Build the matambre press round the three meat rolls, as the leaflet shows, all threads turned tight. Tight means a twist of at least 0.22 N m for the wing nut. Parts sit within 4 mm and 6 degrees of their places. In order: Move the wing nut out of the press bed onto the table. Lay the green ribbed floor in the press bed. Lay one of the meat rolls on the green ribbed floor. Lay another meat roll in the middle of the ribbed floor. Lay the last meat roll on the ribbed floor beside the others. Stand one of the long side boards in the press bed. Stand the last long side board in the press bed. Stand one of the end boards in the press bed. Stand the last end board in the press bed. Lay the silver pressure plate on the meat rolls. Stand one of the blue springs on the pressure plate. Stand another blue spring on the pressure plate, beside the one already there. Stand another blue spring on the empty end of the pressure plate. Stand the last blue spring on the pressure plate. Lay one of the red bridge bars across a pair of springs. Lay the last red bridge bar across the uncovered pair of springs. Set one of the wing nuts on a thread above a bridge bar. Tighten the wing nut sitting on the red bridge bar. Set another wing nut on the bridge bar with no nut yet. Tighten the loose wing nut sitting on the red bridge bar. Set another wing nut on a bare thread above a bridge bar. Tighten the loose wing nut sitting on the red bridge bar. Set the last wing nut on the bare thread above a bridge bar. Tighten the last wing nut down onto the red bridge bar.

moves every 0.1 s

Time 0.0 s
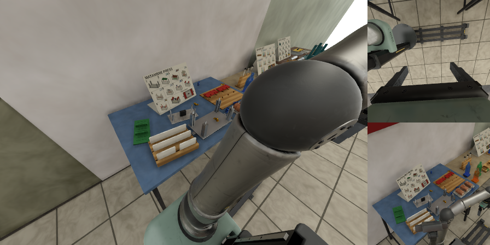C544 R616566308500600500581500559110e532521278 E464545

R500500500500500500493
R496504506
R491510516500501500484
R485517528
R480523536500502500488
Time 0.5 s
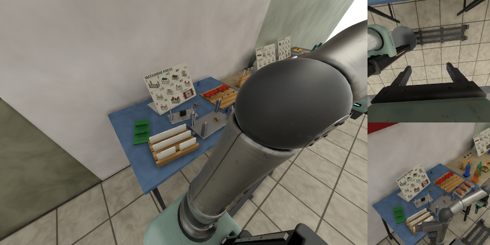C544 R611572317500600500582500558080e530521278 E464545

R477526540500502500500
R476526541500502500488
R477526541500502500500
R477526541500502500488
R477526541500502500500
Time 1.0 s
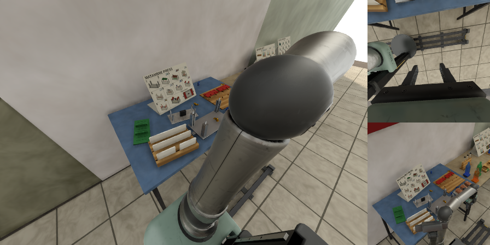C544 R599587340500600499584500554056e529521282 E464545

R477526541501502500488
R477526542501502500500
R477526541
R477526541500502500500
R477526541e515506518
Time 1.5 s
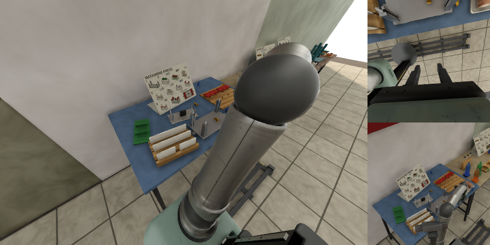C544 R586601363500600499586500551044e534523290 E464545

R477526542501502500500
R478526541
R476526542500502500500
R477526541500502500500
R477526541501502500500
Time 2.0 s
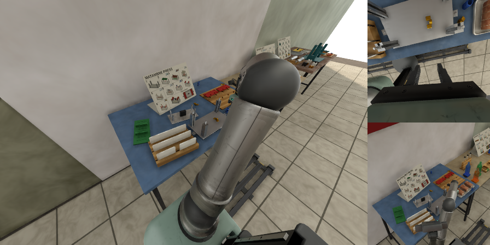C544 R573616386500600499588500548044e542528304 E464545

R477526541501502500500
R477526541500502500500
R477527541500502500500
R479527538501502500500
R482527533
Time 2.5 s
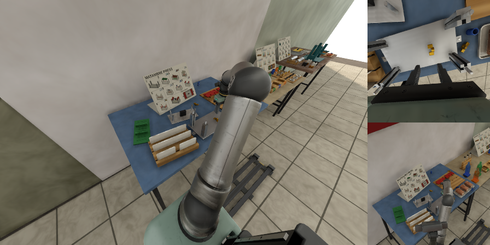C544 R561631407500600499590500545044e544539323 E464545

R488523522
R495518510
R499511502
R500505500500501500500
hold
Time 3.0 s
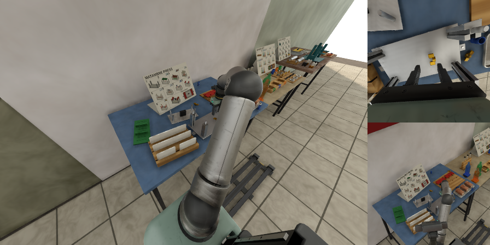C544 R559638412500600500590500544044e545544330 E464545

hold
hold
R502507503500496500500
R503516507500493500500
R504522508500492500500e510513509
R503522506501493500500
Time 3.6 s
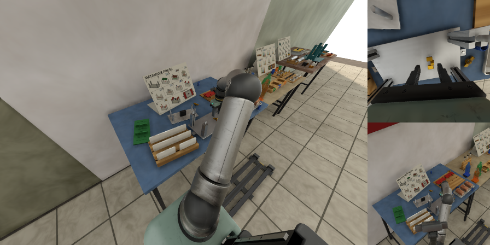C544 R560643414500600500586500551044e547547333 E464545

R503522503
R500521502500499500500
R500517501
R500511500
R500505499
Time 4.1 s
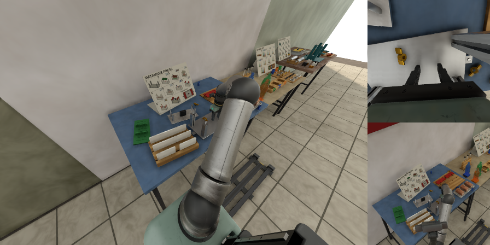C544 R561653415500600500584500554044e549552336 E464545

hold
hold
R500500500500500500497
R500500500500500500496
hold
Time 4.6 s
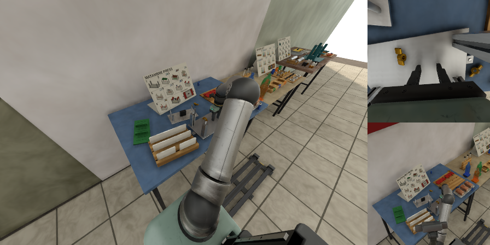C544 R561653415500600500584500554040e549552336 E464545

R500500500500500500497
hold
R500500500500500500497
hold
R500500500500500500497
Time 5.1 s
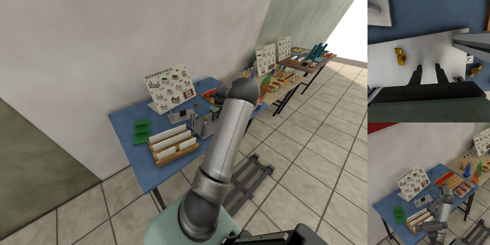C544 R561653415500600500584500554034e549552336 E464545

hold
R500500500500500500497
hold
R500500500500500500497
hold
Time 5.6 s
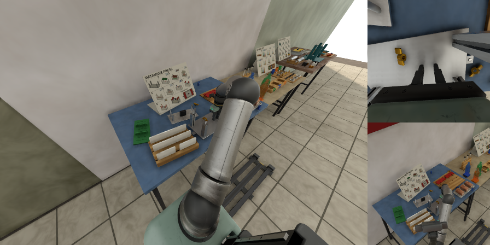C544 R561653415500600500584500554025e549552336 E464545

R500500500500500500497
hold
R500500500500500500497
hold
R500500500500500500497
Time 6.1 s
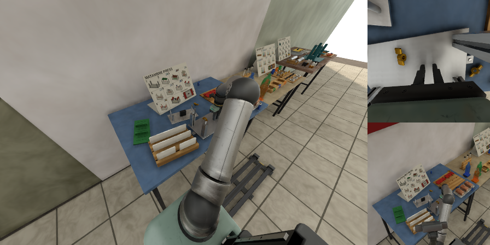C544 R561653415500600500584500554019e549552336 E464545

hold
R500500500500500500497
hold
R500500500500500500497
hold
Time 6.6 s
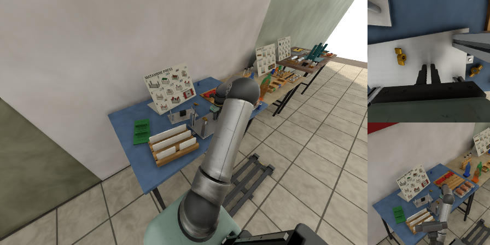C544 R561653415500600500584500554010e549552336 E464545

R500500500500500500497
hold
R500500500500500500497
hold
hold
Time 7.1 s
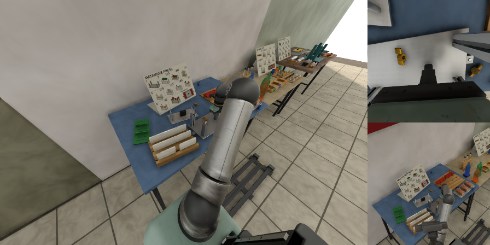C544 R561653415500600500584500554000e549552336 E464545

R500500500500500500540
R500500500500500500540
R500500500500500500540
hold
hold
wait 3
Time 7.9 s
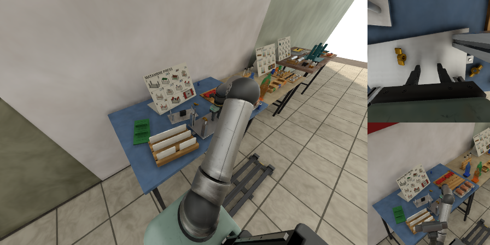C544 R561653415500600500584500554043e549552336 E464545

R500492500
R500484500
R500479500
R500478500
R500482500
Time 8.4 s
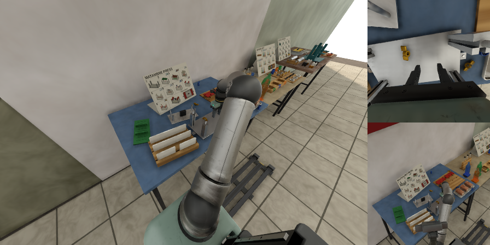C544 R561644415500600500584500554043e548549333 E464545

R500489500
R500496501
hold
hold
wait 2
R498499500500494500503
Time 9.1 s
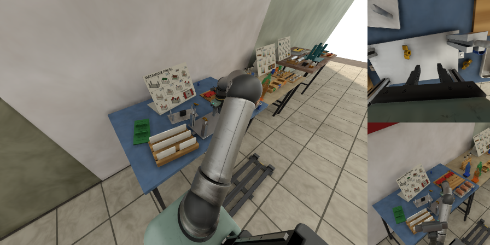C544 R561642415500600500584500554043e547548333 E464545

R495498499500488500506
R493498499500484500500
R492498500500482500504
R492497500500482500500
R492497499500482500504
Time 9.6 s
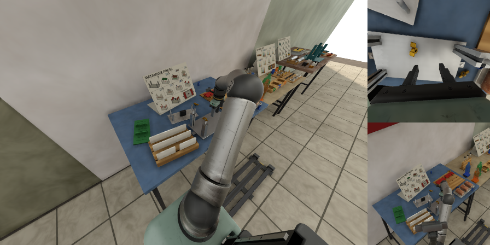C544 R557641415500600500565500576053e548547332 E464545

R492497499500481500500
R492498499500481500504
R492498499500482500500
R492497500500482500503
R492497500500482500500e505501498
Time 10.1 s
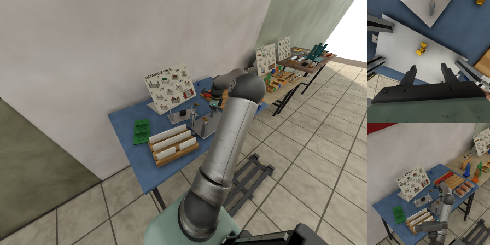C544 R552640414500600500534500594064e548546331 E464545

R492497499500482500500
R493498499500482500500
R491497500500481500500
R492498499500481500500
R492498499500482500500
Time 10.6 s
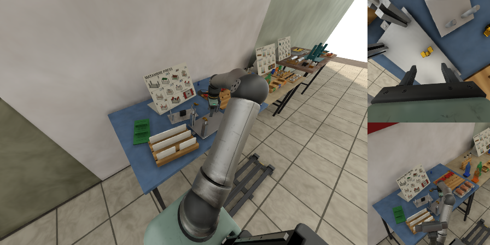C544 R548638414500600500498500600064e550546330 E464545

R492497499500482500500
R492498500500482500500
R493498500500482500500
R493499500500482500500
R493501499500482500500
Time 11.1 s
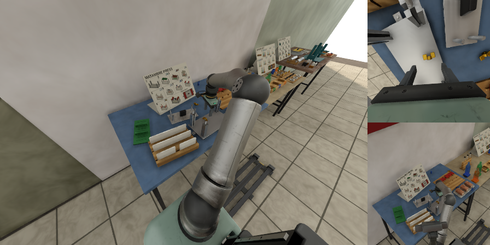C544 R544637414500600500464500593064e551546329 E464545

R493504499500484500500
R496509500500491500500
R498512500
R499509500
hold
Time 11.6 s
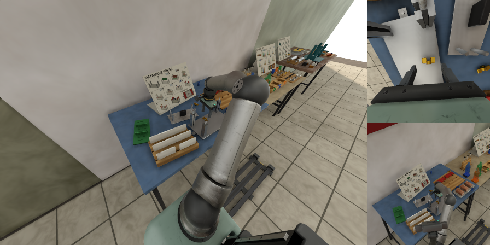C544 R542641414500600500451500587064e551548330 E464545

hold
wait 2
R500508500
R500518500
R500523500
R500523499
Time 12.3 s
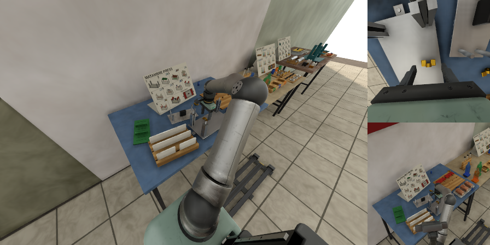C544 R542647414500600500451500587064e552550332 E464545

R500520499
R500514500
R500507500
hold
hold
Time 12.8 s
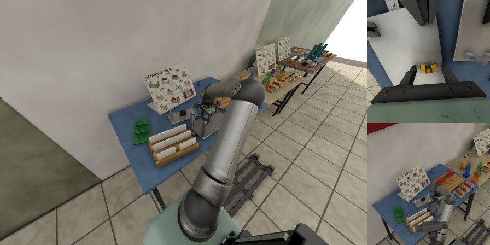C544 R542654413500600500451500587064e553552334 E464545

R500500500500500500460
R500500500500500500460
R500500500500500500460
R500500500500500500490
R500500500500500500490
R500500500500500500490
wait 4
R500488502
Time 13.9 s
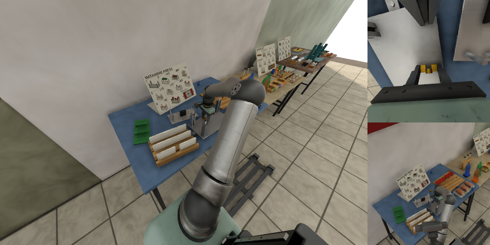C544 R542654413500600500451500587043e553552334 E464545

R500478508e501498498
R500484525
R500499543
R500507550
R500508548
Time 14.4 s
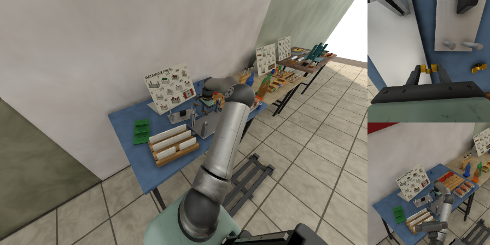C544 R542649430500600500451500587043e551562344 E464545

R500512539
R499515527
R500514514
R500512505
R501508501
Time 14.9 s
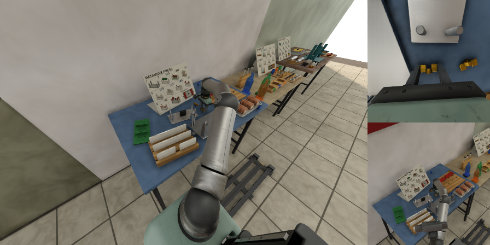C544 R542656442500600500451500587043e547576354 E464545

hold
hold
hold
R500500500500500500514
hold
hold
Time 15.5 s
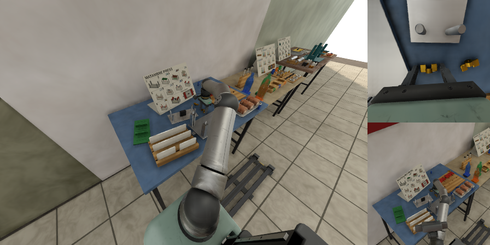C544 R542657442500600500451500587057e547577354 E464545

hold
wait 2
R499486500
R497472499500500500540
R487461494500501500540
R476460489500502500534
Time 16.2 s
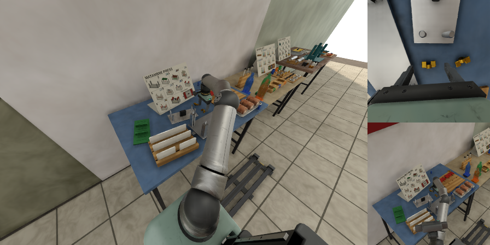C544 R539647441500600500451500587095e545571352 E464545

R466462484500503500500
R460470481499504500500
R455481479499504500500e487475486
R453490477500503500500e488479487
R451496477500503501500e485481488
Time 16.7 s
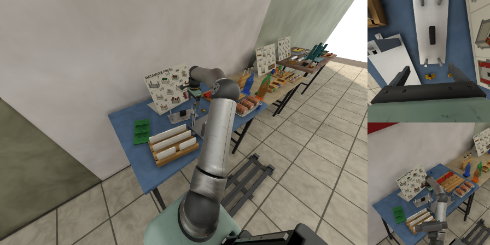C544 R517633431501600500457500590099e538556344 E464545

R450499477500503501500e482484491
R451500477499504500500e481486492
R451500477499504500500e480488493
R450500477500503500500e480489494
R450500476500503500500
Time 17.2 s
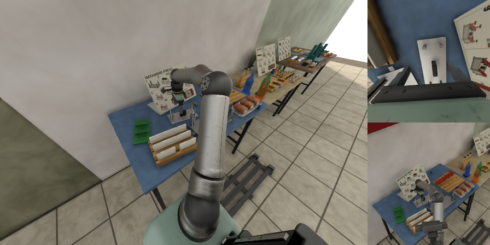C544 R490632418500600500463500593099e527548340 E464545

R450500476500503500500
R451500477500503501500
R451500477500503501500
R451500477500504500500
R450500477499504500500
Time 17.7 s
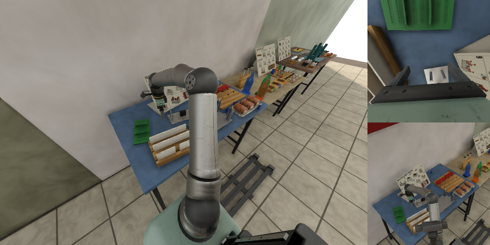C544 R462633405500600501470500595099e514544337 E464545

R450500477499503500500
R451500477500503500500
R452501477500503500500
R457506480500503500500e479506502
R464511483500503500500
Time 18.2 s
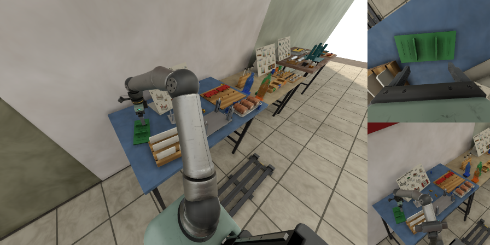C544 R436634393501600500475500597099e500546337 E464545

R480514491
R492514497
R499509500
hold
hold
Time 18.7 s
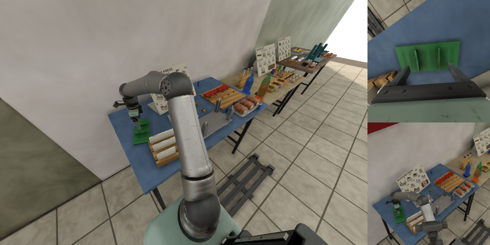C544 R430639391501600500477500597099e497548338 E464545

hold
R500511499
R501523498
R501530499500499500500
R500530499
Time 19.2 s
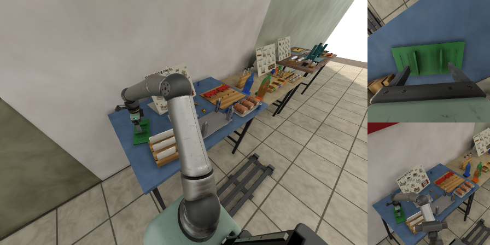C544 R430647390500600500476500597099e496551340 E464545

R500524499
R500517499
R500508500
hold
hold
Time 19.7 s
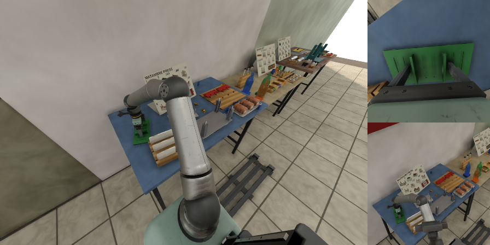C544 R430655390500600500476500597099e494553343 E464545

R500500500500500500460
R500500500500500500460
R500500500500500500460
R500500500500500500490
R500500500500500500490
R500500500500500500490
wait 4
R501487501
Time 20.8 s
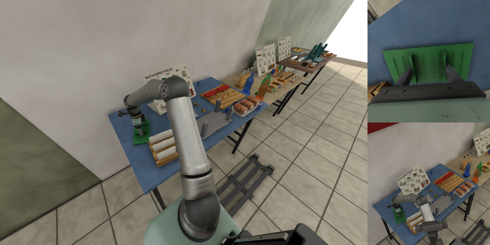C544 R430655390500600500476500597079e494553343 E464545

R502472501500501500500
R508458501500505501500
R513452502500510500500
R517449503500512500500
R517449502500511500500e515482483
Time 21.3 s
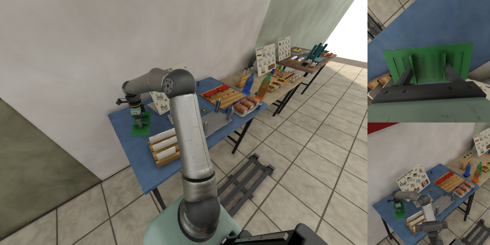C544 R436633391500600500488500599079e500544334 E464545

R521450503500512500500
R524453504499513500500
R531460505500513500500
R540468506500513499500
R547479507500513499500
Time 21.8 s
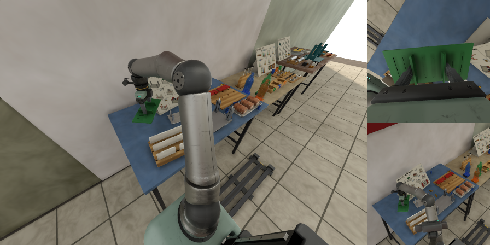C544 R451610393500600500513500599079e508535324 E464545

R550489508500513500500
R553496508500512500500
R552499508500512500500
R552500508500512500500
R553499508500512500500
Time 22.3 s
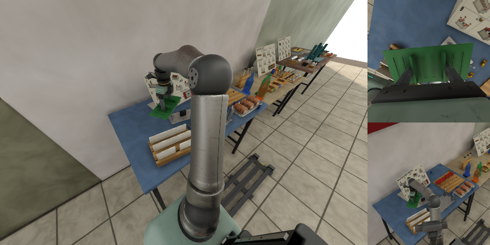C544 R480607397500600500536500593079e517530316 E464545

R553499508500511500500
R553499509500511499500
R553499508500512499500
R553500508500512500500
R553499508500512500500e517503502
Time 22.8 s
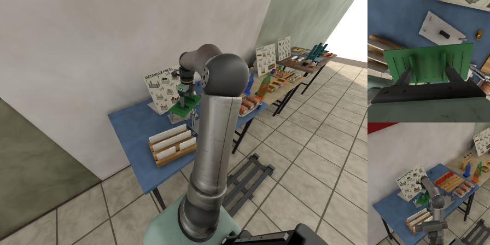C544 R509607401500600500556500583079e525529314 E464545

R553500508500512500500
R553502508500512500500
R551504508500511499500
R550513508500512499500
R546521507500512500500
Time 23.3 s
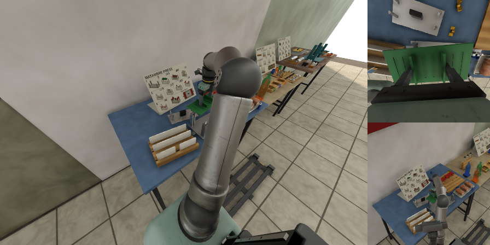C544 R538610406500600500573500568079e534532317 E464545

R538527506500510500500
R528528504500508500500
R515524502
R505517501
R501507500500500499500
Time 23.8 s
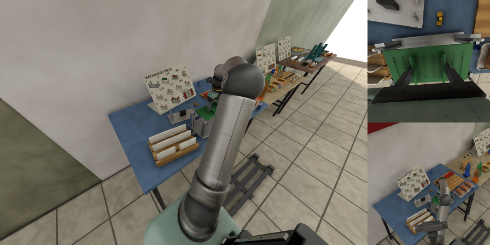C544 R551623408500600500581500559079e539537322 E464545

hold
hold
hold
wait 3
R499506499
R499513499500500501500
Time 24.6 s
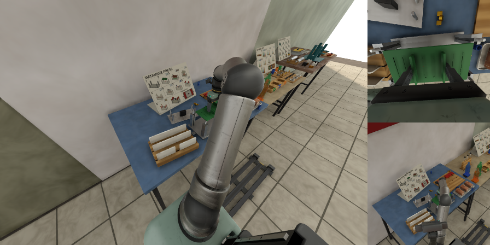C544 R551624408501600500581500559079e539537323 E464545

R500515500
R500512500
R500506499
hold
R500499500
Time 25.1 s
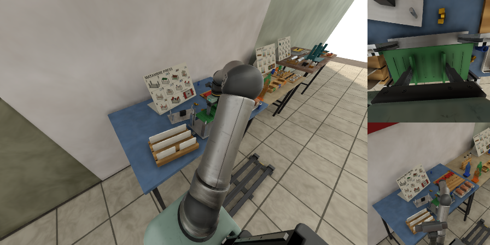C544 R551630407500600500581500559079e540538324 E464545

hold
hold
hold
R500510500
R500521500
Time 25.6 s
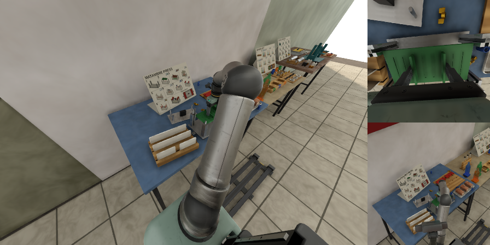C544 R551633407500600500581500559079e540538325 E464545

R500530500
R500534500e508510511
R500533500
R500528500
R500519499
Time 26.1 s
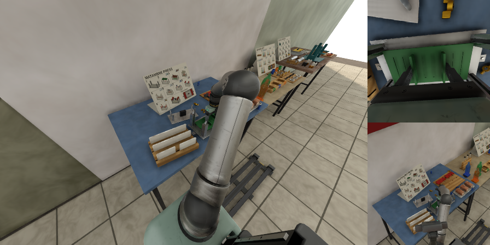C544 R551650407500600500581501559079e543544330 E464545

R500512499
R500505500
hold
hold
R500501500500499500513
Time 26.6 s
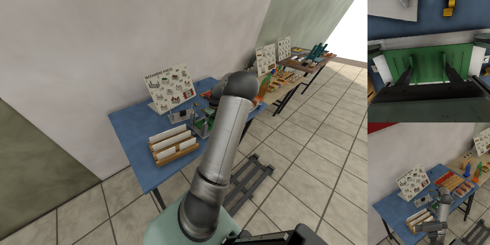C544 R551652407500600500581500559079e543545331 E464545

hold
hold
hold
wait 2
R500487500
R497473498
